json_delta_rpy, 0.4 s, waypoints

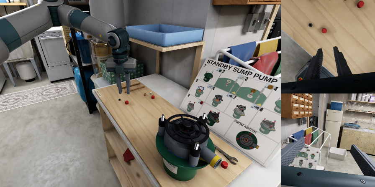R 520 -381 537, 98 19 -7, 19 -98 -3, 128. L 560 308 130, 8 9 -99, 79 -62 1, 30. Base. Camera 298 -293 491, 44 74 -50, 86 -52 -1

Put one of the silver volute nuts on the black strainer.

{"right": {"position": {"x": 0.1, "y": 0.6, "z": 0.1}, "rotation": {"roll": 0.0, "pitch": 0.0, "yaw": -0.1}}, "left": {"position": {"x": 9.9, "y": 108.4, "z": -72.9}, "rotation": {"roll": -5.0, "pitch": 4.3, "yaw": 21.3}}, "base": {"forward": 0.0, "left": -0.1, "turn_left": 0.0}}
